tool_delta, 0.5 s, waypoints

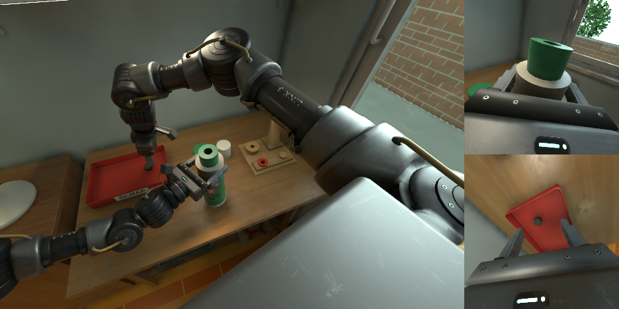R -284 505 439, -18 97 13, 11 15 -98, 74. L -58 453 359, 68 -2 74, 74 0 -68, 83. Base. Camera 661, 0 76 65, 100 0 0

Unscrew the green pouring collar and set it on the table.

R568531398494508525500 L491500499500499500490 B500500500
